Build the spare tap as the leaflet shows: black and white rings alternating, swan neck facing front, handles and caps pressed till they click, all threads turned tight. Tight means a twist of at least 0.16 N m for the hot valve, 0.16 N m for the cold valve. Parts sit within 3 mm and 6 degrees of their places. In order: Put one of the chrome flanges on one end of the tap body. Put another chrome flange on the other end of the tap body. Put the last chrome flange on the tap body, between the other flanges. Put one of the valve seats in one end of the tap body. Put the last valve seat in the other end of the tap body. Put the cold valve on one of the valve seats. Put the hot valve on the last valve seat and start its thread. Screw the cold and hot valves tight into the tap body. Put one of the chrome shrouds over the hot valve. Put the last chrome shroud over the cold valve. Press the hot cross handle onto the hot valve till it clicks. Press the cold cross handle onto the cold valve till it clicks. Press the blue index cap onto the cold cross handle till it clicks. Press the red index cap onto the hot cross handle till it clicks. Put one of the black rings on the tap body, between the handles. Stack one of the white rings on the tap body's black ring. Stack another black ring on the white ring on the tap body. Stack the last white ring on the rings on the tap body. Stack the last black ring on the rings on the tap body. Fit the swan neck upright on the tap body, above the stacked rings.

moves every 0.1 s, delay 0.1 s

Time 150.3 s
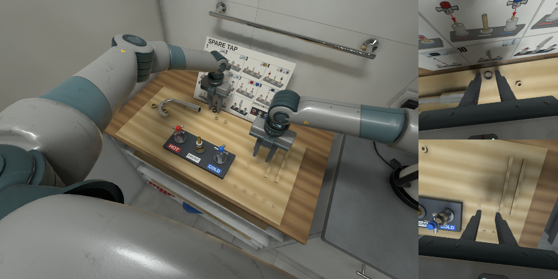C557 R550653335500600500587500450037e622569293 L509676414500600500587500450037e450571364 E524556

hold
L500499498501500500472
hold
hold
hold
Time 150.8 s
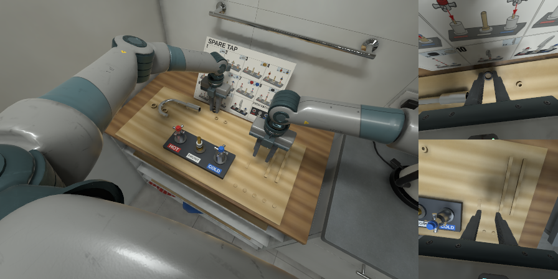C557 R550653335500600500587500450037e622569293 L508676414500600500587500450022e450571364 E524556

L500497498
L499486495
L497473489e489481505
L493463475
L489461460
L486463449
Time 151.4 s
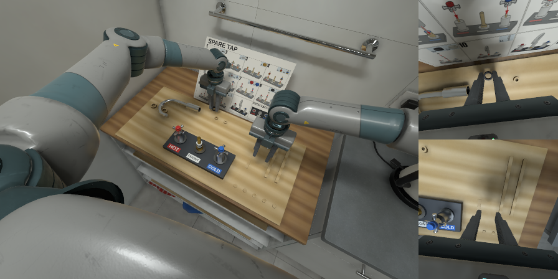C557 R550653335500600500587500450037e622569292 L507668409500600501587501450023e440562365 E524556

L484465445e461476499
L484468444e464478497
L484469443e467479496
L484471442e470481495
L484473441e474483495
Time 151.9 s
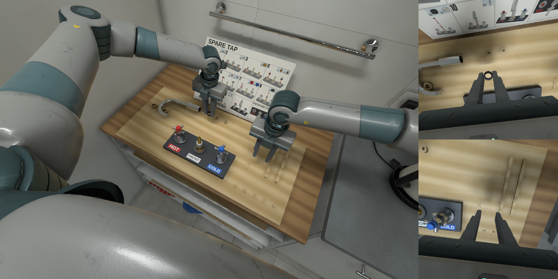C557 R550653335500600500587500450037e622569293 L501654387500600502587500450022e423552364 E524556

L484475440
L483479440
L484487444
L486495452
L491505465
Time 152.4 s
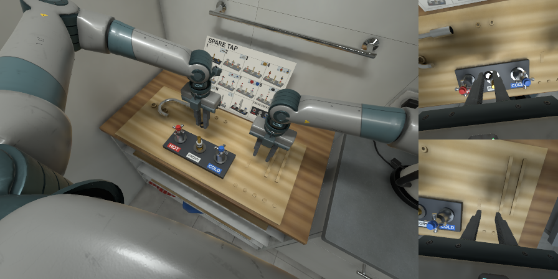C556 R550652335500600500587500450037e622569293 L494644362500600501587500450022e413547362 E524556

L495510479
L498510490
hold
hold
hold
